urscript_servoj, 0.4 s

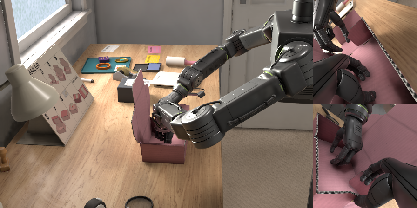R joints 50 51 -79 107 47 -25 16, 494 -93 805, 18 22 -96, 61 74 28, 28, tips 12 19 104, 19 60 105, 5 60 105, -8 34 55, -18 33 50. L joints 63 32 -91 93 75 -45 -18, 467 26 767, -1 8 -100, -22 97 8, 29, tips 12 -19 104, 20 -60 105, 5 -61 105, -8 -34 56, -18 -33 50. Torso joints 699. Base. Camera 227 1391 1590, 18 -89 -43, -98 -19 -2
servoj([0.8680, 0.8957, -1.3814, 1.8719, 0.8155, -0.4322, 0.2778]) # right
rq_move(165) # right
set_thumb([0.012, 0.019, 0.104]) # right
set_index([0.019, 0.060, 0.105]) # right
set_middle([0.005, 0.060, 0.105]) # right
set_ring([-0.008, 0.034, 0.055]) # right
set_little([-0.018, 0.033, 0.050]) # right
servoj([1.0949, 0.5635, -1.5905, 1.6274, 1.3088, -0.7826, -0.3161]) # left
rq_move(164) # left
set_thumb([0.012, -0.019, 0.104]) # left
set_index([0.020, -0.060, 0.105]) # left
set_middle([0.005, -0.061, 0.105]) # left
set_ring([-0.008, -0.034, 0.056]) # left
set_little([-0.018, -0.033, 0.050]) # left
set_torso([0.699])
set_base([0.000, 0.000, 0.0000])

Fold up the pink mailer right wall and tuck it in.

servoj([0.4520, 0.7128, -0.9920, 1.9413, 0.1136, -0.6647, 0.7512]) # right
rq_move(166) # right
set_thumb([0.013, 0.018, 0.104]) # right
set_index([0.019, 0.059, 0.106]) # right
servoj([1.0851, 0.5500, -1.6051, 1.6023, 1.3032, -0.7892, -0.3212]) # left
rq_move(145) # left
set_index([0.023, -0.072, 0.107]) # left
set_middle([0.005, -0.060, 0.106]) # left
set_ring([-0.008, -0.034, 0.055]) # left
set_little([-0.017, -0.033, 0.050]) # left
set_torso([0.698])
set_base([0.000, 0.000, 0.0005])
